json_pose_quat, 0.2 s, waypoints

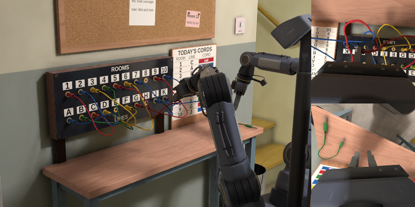R 443 -290 139, 22 11 -97, -48 88 -1, 25. L 510 41 215, 83 -4 -56, 5 100 0, 12. Base. Camera -704 1314 630, 70 -67 -24, -69 -72 0
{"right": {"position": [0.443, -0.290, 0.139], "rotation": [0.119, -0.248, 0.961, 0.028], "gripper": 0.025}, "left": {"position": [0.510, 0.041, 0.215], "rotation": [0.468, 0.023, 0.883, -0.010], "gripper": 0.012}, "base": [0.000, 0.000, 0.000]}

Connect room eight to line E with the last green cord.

{"right": {"position": [0.458, -0.310, 0.125], "rotation": [0.127, -0.172, 0.977, 0.018]}, "left": {"position": [0.545, 0.045, 0.198], "rotation": [0.468, 0.000, 0.884, 0.003], "gripper": 0.000}}
